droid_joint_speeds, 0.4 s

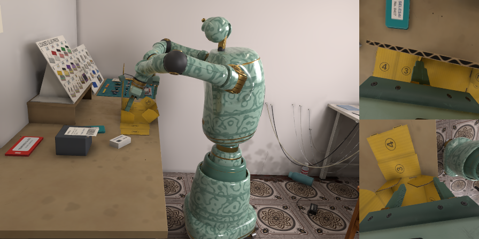R joints 116 31 -103 112 -113 94 -43, 470 -102 84, 7 2 -100, -100 -6 -7, 72. L joints 121 30 -114 105 -122 81 -122, 561 128 79, 35 2 -94, 6 -100 0, 0. Torso joints 237. Base. Camera 470 1508 528, -11 -94 -33, -99 9 9

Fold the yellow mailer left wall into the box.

[-0.01, -0.12, -0.02, -0.38, 0.10, 0.03, -0.29, 0.35, 0.00, 0.00, 0.00, 0.00, 0.00, 0.00, 0.00, 1.00, 0.000, 0.000, 0.000, 0.000]
